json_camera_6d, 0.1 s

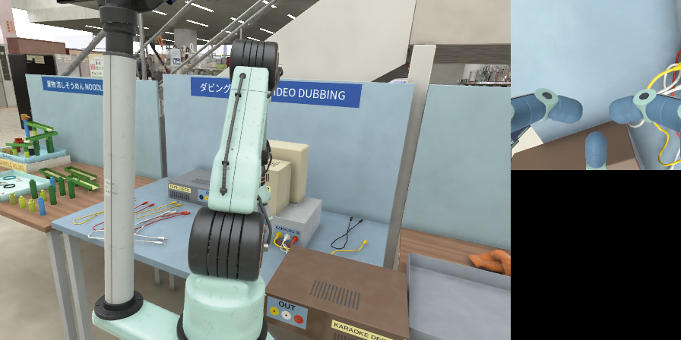R 3 187 1034, 0 95 30, 97 -7 23, 25, tips 0 -21 132, 18 10 133, -18 11 132. Base. Camera 622, 4 -96 -29
{"arm": {"position": [0.003, 0.187, 1.034], "rotation": [-0.245, -0.290, 0.925, 0.970, -0.073, 0.234], "gripper": 0.025, "thumb": [0.000, -0.021, 0.132], "index": [0.018, 0.010, 0.133], "middle": [-0.018, 0.011, 0.132]}, "base": [0.000, 0.000, 0.000]}

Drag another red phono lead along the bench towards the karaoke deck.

{"arm": {"position": [-0.055, 0.187, 1.025], "rotation": [-0.124, -0.293, 0.948, 0.992, -0.027, 0.122], "gripper": 0.025, "thumb": [0.000, -0.021, 0.133], "index": [0.018, 0.010, 0.132], "middle": [-0.018, 0.010, 0.132]}, "base": [0.000, 0.000, 0.000]}
